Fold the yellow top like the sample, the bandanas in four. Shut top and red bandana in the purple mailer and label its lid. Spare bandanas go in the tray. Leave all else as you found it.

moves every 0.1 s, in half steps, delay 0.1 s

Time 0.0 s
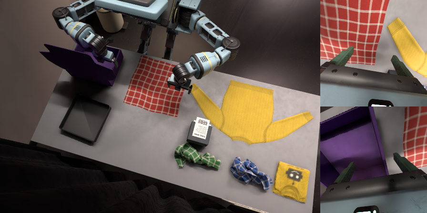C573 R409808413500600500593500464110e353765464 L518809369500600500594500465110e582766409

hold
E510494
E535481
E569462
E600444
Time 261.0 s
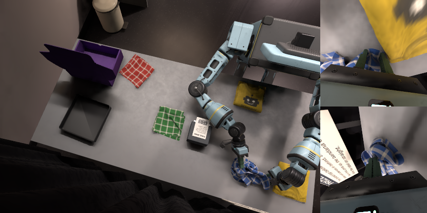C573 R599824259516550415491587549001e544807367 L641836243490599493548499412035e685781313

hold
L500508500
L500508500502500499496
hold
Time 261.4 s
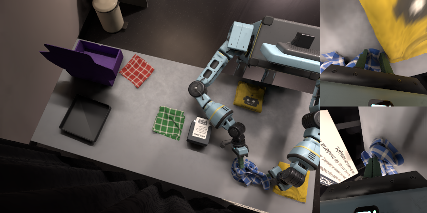C573 R599825259516550415491587549001e544807367 L641836243490599494547500412035e684781313

hold
L500506500501500502500
L500508500501500502497
hold
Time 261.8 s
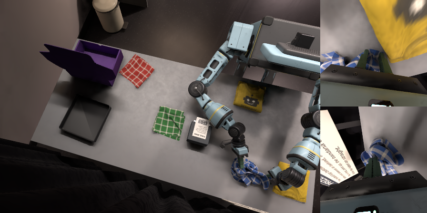C573 R599825259516550415491587549001e544807367 L641836243490599494548499412028e683781314

hold
hold
L499508502502500499496
hold
L499508502501500502497
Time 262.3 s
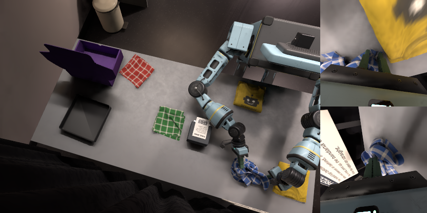C573 R599825259516550415491587549001e544807367 L641836243490599494548499412024e683781314

L500508500501500502500
L502508499502500499496
L500508500502500499500
hold
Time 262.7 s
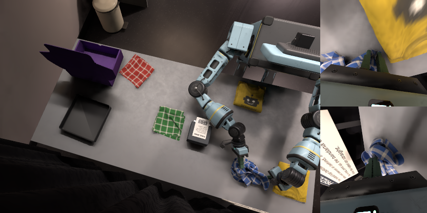C573 R599825259516550415491587549001e544807367 L641836243490599494548500412017e683781314

hold
L501508502500500500497
L501508502500500500497
L500508500502500499496
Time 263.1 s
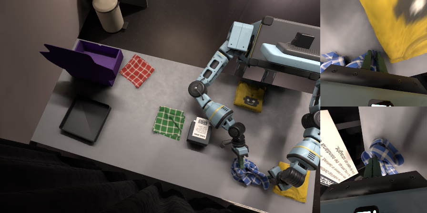C573 R599825259516550415491587549001e544807367 L641836243490599494548499412014e684781313

hold
hold
hold
L500508500501500502495
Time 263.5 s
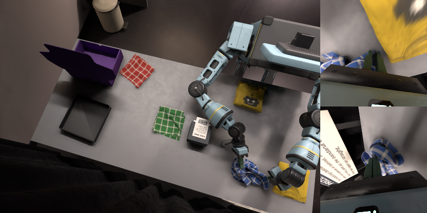C573 R599825259516550415491587549001e544807367 L641836243490599494548500412010e682781314

L500508500501500502495
hold
hold
hold
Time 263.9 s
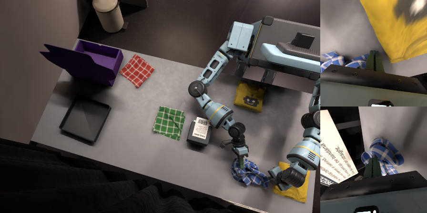C573 R599825259516550415491587549001e544807367 L641836243489599494548500412003e684781314

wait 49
R498496501499498502500 L500500500498502499500
R498492501500496506500 L501492502496504499500
R498484501500494513500e494476495 L501480502494508502500
R499478502499492517500e492470494 L499468504492512502500
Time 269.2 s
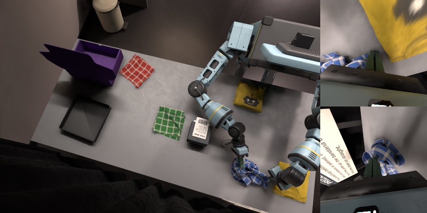C573 R599824259516550415487586549001e544806367 L641835243490599492546498411003e688781312

R495472506498492521500e491468497 L495458506488514502500
R495470506497490526500 L498456507486516502500
R495464506495488526500 L500456508486516502500
R496470507497486526500 L502460508487516500500
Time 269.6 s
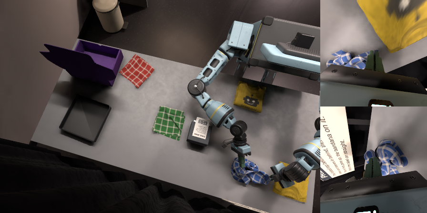C573 R598817260513551415469583546001e542799366 L640826245487598485536490407003e698779309

R494470508497486526500 L502460508485516500500
R493470511497486526500 L502462508485514498500
R493470512496486528500 L505464509485514498500
R493470511496488528500 L503464511485514498500
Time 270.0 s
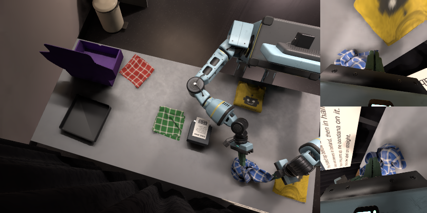C573 R597810262512552415449576539001e540793366 L640817246486596476525480405003e707776307

R493472512497488526500 L505466511485514498500
R494474514497486526500e489466505 L503466511485514498500
R492474515497486526500e488464508 L505466511485514498500e532480501
R494472514495486526500 L506468513485514500500e529480500
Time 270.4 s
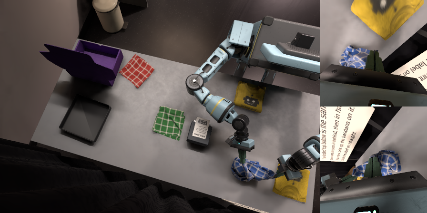C573 R595804265510552415431565532001e537786367 L641810249484593466514468406003e714773307

R492472515495486526500 L506468513487514500500
R492474515498486528500 L506470513485514498500
R493474517498486528500 L506470513485514498500
R494474516497486526500 L506470515485514498500
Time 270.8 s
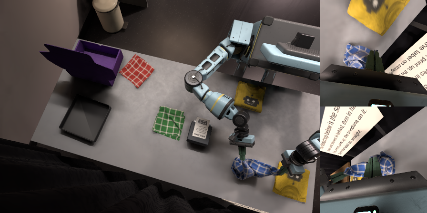C573 R593798268508552415416550522001e535780369 L643803252481589458504458409003e720769307

R493476517497488526500 L507468515485514498500
R493476517495488526500 L507470515485514498500
R493472517495486526500 L506472515485514498500
R493474517497486526500e493466512 L507472515485514498500
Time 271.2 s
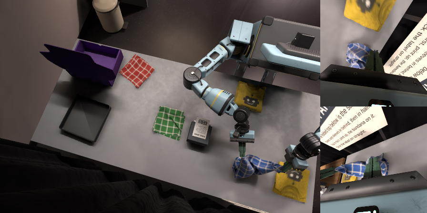C573 R592793272506551414406533512001e533775371 L644796255477584450494448415003e726767308

R494474516497486526500e493468512 L506470513485514498500
R494474516497486526500 L506470513485512498500
R493476517498488528500 L505472515487508500500
R493474517496488528500 L507468515488506502500e519482507
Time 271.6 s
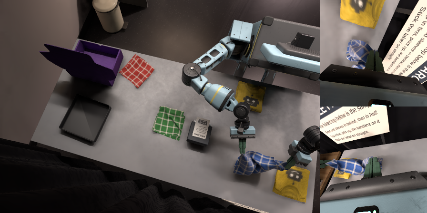C573 R591787275505550414401514502001e531769374 L645790258473578443486439422003e731765309

R494474516498488528500 L506470515488506502500
R494474516498488528500 L507472515489506499500
R493476517497488526500 L508472514489504499500
R493476519497488526500 L508472514488504502500
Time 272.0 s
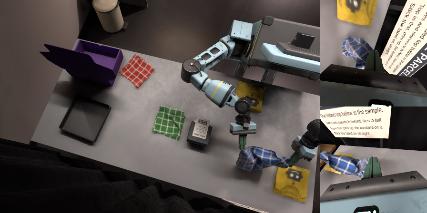C573 R589781279503549413401493493001e530764377 L647784261470573438483432429003e735762311

R495476518498488528500 L507474517488504502500
R495476518496488528500 L507472517488504502500
R495476518496488528500e495474518 L507472515490506501500
R493476519497488526500 L506472515489506499500
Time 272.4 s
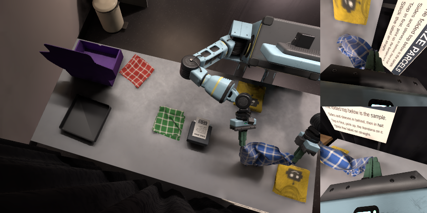C573 R588776283501547412405472484001e529760380 L648778265468566433482426436003e739761312

R495474518497488526500 L509472516487504500500
R495476518498488528500 L509474516488504502500
R495476518498488528500 L509474516488504502500
R495476518498488528500 L509472516488504502500
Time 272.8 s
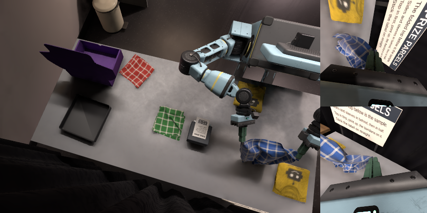C573 R587771287499546411415453477001e528755384 L650772268465560428480420443003e742759313

R495474518498488528500 L507472517490506501500
R495474518497488526500 L507472517489506499500e516486510
R497474520495488526500 L507472515487504500500
R497474520496488528500 L507472517488504502500
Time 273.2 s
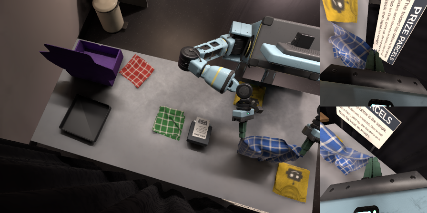C573 R586765291498544410428437471001e527752387 L652766272462554425478416451003e746757315

R497472518498490528500e498496507 L507472517490504503500
R497472518498490528500e496500507 L509470516492502502500
R497474520498490528500e496500507 L507472517492500502500
R496474520498490528500e495500510 L505472517493500504500
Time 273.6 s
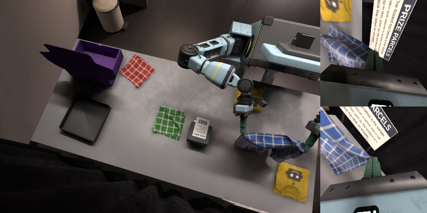C573 R585759295497541409446423467001e526750390 L653759276460548422478412458003e749755317

R497472520496490528500e498498507 L507470517493502504500
R499472519496492528500e499498504 L509470516493502504500
R499470519498492528500e498502501 L507470517493500504500
R499470519498490528500e498508499 L507472517492500502500
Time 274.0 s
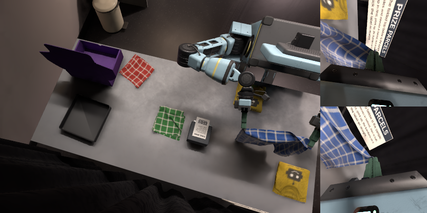C573 R585753300494539408465413466001e525750392 L655753279458542420481409463003e751753319

R497470520498490528500e499502502 L507470517492502502500
R499474519498492528500e499496504 L507472517493502504500
R501474516497492524500 L507474515495500504500
R500480515497494520500e499500502 L506480513497500503500
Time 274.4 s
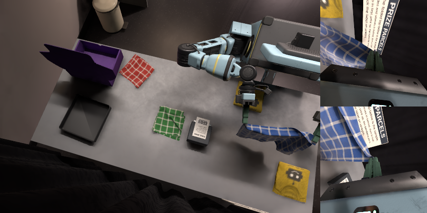C573 R585747304493536407486407465001e525751392 L656747283456536418483407468003e752752320

R499486511498496515500e499504498 L503486510496500501500
R500490506499496511500e501506496 L502490506496500501500
R501494502 L501494502
hold
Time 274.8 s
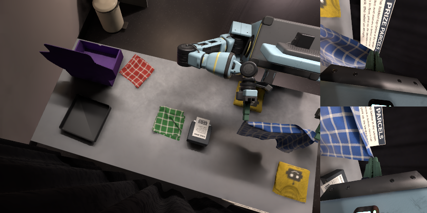C573 R585744306493534406497406466001e525751392 L657744285456534417484406470003e753750321

hold
hold
hold
hold
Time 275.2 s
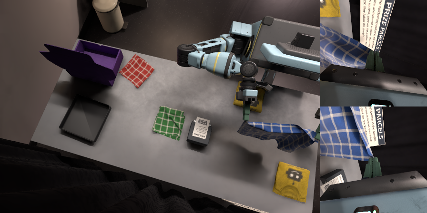C573 R585744306493534406497406466001e525751392 L657744285456534417484406470003e753750321

hold
hold
hold
hold
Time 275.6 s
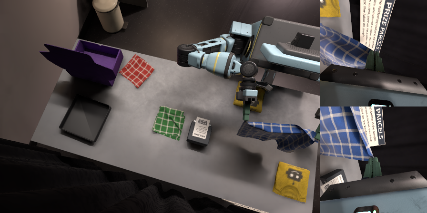C573 R585744306493534406497406466001e525751392 L657744285456534417484406470003e753750321

hold
hold
hold
hold
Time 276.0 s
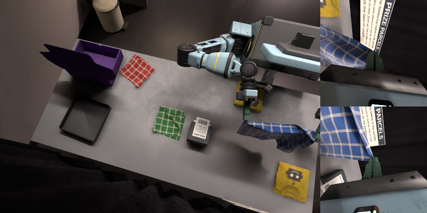C573 R585744306493534406497406466001e525751392 L657744285456534417484406470003e753750321

hold
R494494502 L500502500
R489490503 L498504501
R485486505 L498506501
R483484505 L498508501
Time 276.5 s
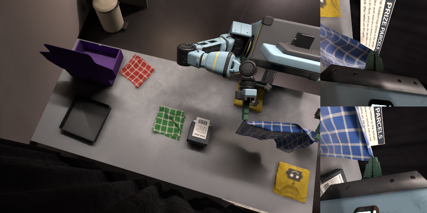C573 R583743307493534406497406466001e524751393 L657745285456534417484406470003e753751321

R485484505 L498508501
R487488504
R492494502 L498502501
L500502500
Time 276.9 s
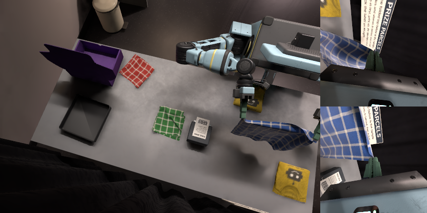C573 R580740308493534406497406466001e523751395 L656746285456534417484406470003e753751321

hold
hold
hold
hold
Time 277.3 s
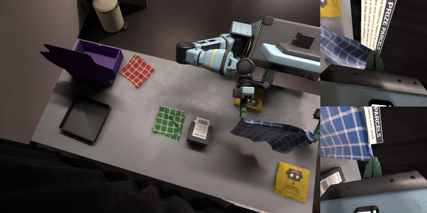C573 R580740308493534406497406466001e523751396 L656746285456534417484406470003e753751321

hold
hold
hold
hold
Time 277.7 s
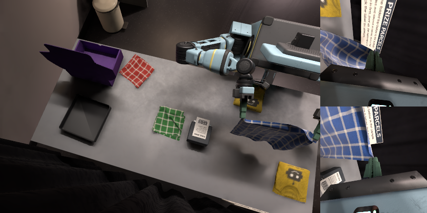C573 R580740307493534406497406466001e523751396 L656746285456534417484406470003e753751321

hold
hold
hold
hold
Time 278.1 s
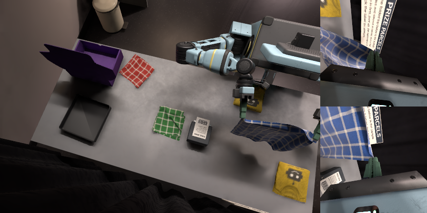C573 R580740307493534406497406466001e523751396 L656746285456534417484406470003e753751321

hold
hold
hold
hold
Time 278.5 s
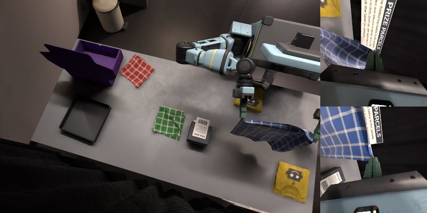C573 R580740307493534406497406466001e523751396 L656746285456534417484406470003e753751321

hold
hold
hold
hold
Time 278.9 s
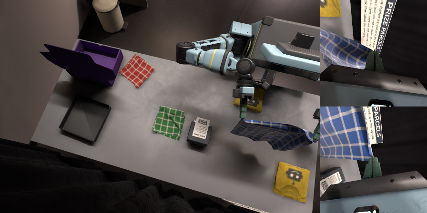C573 R580740307493534406497406466001e523751396 L656746285456534417484406470003e753751321

hold
hold
hold
hold
hold
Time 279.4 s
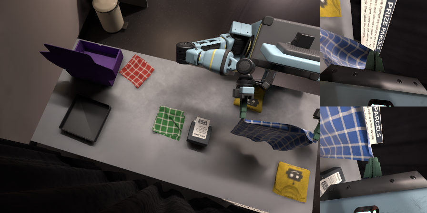C573 R580740307493534406497406466001e523751396 L656746285456534417484406470003e753751321

hold
hold
hold
hold
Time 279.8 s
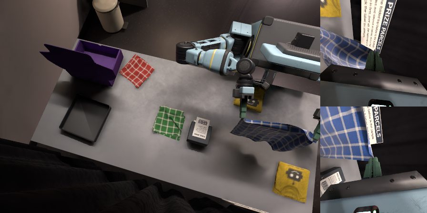C573 R580740307493534406497406466001e523751396 L656746285456534417484406470003e753751321

hold
B494497500
B481492500
B466486500
B455482500
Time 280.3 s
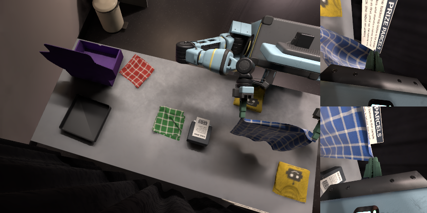C573 R580740309493535407497406465001e523751399 L656747287456535417484406470003e752751324

B451481500
B455482500
B465486500
B479491500
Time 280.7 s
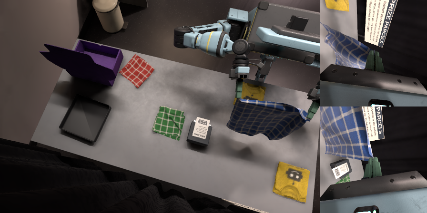C573 R578739333493534406497406466001e521751420 L654746310456534417484406470003e751751345

hold
B500498500
B501495500
B500491500
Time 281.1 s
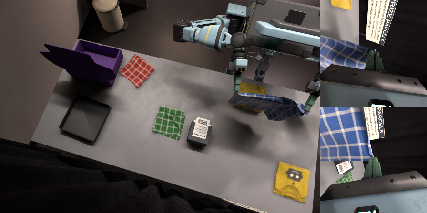C573 R577740338493534406497406466001e520751426 L653746316456534417484406470003e750751351

L496496507 B499487500
B498483500
B497480500
B497477501
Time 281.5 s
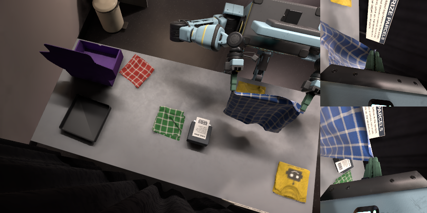C573 R572740340493534406497406466001e515751428 L648746317456534417484406470003e745751353

B497474501
B497472500
B497470500
B497467500
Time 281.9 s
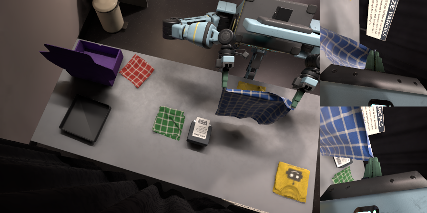C573 R562740344493534406497406466001e505751432 L638746322456534417484406470003e735751357

B496465500
B496464500
B496463501
B496462501
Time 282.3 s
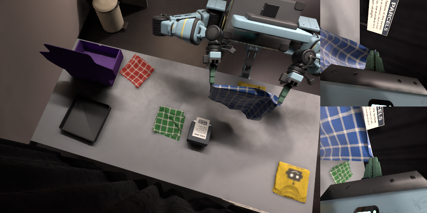C573 R548740350493534406497406466001e491751438 L624746327456534417484406470003e721751363

B496461500
B496461500
B496461501
B496461501
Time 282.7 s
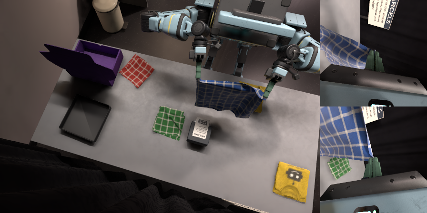C573 R533740356493534406497406466001e476751444 L609746334456534417484406470003e706751370

B496462500
B497463500
B497464500
B497466500
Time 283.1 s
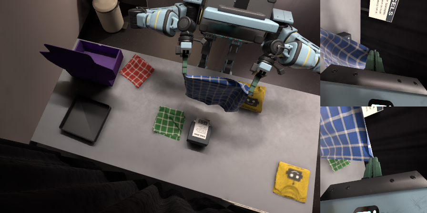C573 R517740362493534406497406466001e460751450 L594746340456534417484406470003e690751376

B496468500
B497470501
B497472501
B497475500
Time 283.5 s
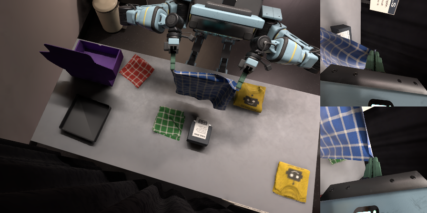C573 R504740368493534406497406466001e447751455 L581746346456534417484406470003e677751381

B498478500
B498481500
B498485500
B499488500
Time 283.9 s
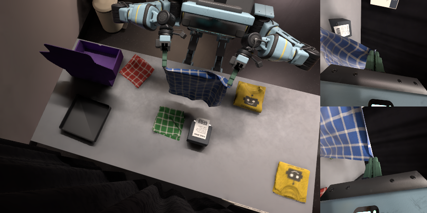C573 R495740371494534406497406466001e438751459 L572746349456534417484406470003e668751385

B500491500
B500494500
hold
hold
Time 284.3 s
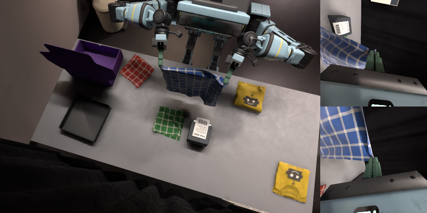C573 R491740372494534406497406466001e434751460 L568746350456534417484406470003e664751387

hold
hold
hold
hold
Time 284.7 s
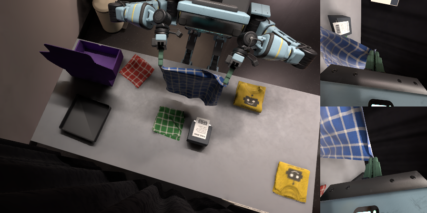C573 R492740372494534406497406466001e434751460 L568746350456534417484406470003e664751387

hold
hold
hold
hold
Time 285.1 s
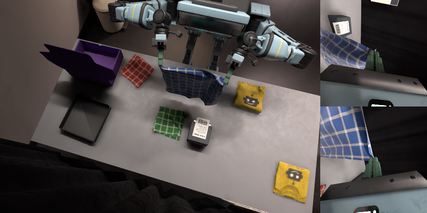C573 R491740373494534406497406466001e434751460 L568746351456534417484406470003e664751387

hold
hold
hold
hold
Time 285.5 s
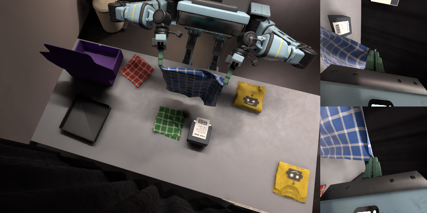C573 R491740373494534406497406466001e434751460 L568746351456534417484406470003e664751387

hold
hold
hold
hold
